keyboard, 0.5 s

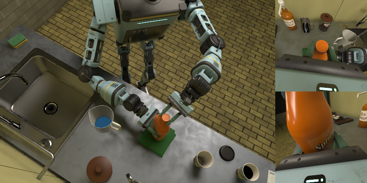R 211 1022 279, 76 11 -64, -64 0 -77, 73. L 193 881 289, -63 57 -53, -65 -1 76, 38. Camera 1138, 7 90 43, 100 -8 0

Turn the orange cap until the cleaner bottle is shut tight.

R> f1 z35 L> z25
